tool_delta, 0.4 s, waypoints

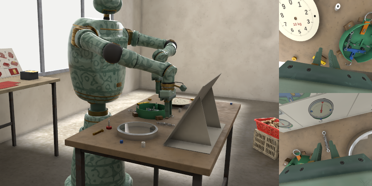R 152 393 1396, 5 100 -4, -40 -1 -92, 25. L 124 352 1737, 0 100 1, -49 1 -87, 22. Base. Camera 458, 0 21 98, 100 -2 0

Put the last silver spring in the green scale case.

R504500552500492501500 L500500500 B500500500
